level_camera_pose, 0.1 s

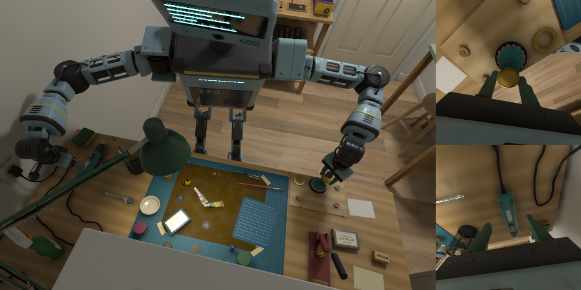R -559 877 488, 6 96 27, -97 -1 25, 74. L 501 940 477, -1 100 0, -49 0 87, 45. Base. Camera 1760, 3 83 56, 100 -3 0
R360719372506596527403499525074 L625735369499600500451500587045 B500500500

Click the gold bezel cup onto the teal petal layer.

L625735369499600500451500587035
